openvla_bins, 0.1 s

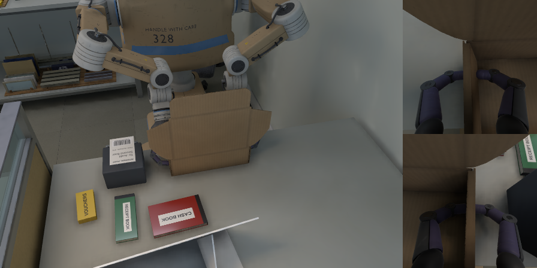R -97 101 1104, 15 99 3, -98 15 -14, 4, tips 0 -11 128, 0 10 129. L 142 58 1131, 14 99 5, -98 15 -14, 15, tips 0 19 128, 0 -12 128. Base. Camera 832, -2 -74 -67

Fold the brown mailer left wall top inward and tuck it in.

128 128 128 128 128 128 0 128 128 128 128 128 128 128 127 128 127 128 128 0 128 127 128 128 129 128 128 128 128
